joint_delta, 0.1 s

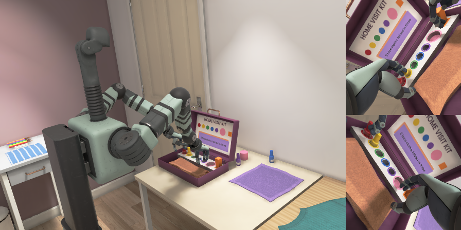R joints 117 -8 28 92 25 13 1, 560 -19 78, 0 -1 -100, 99 16 0, 42, tips 13 12 104, 20 66 105, 5 67 105, -9 33 55. L joints 113 30 39 101 28 18 -35, 567 168 93, 0 -1 -100, -98 18 0, 43, tips 12 -12 104, 20 -67 105, 5 -67 105, -9 -34 55. Torso joints 755. Base. Camera -371 -1071 798, 57 77 -30, 78 -62 -11

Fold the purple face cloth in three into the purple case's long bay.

R557524514556518488526495t500503500i500499500m500499500r500500500 L557508509521535463516498t500499500i500501500m500500500r500500499 B500500500
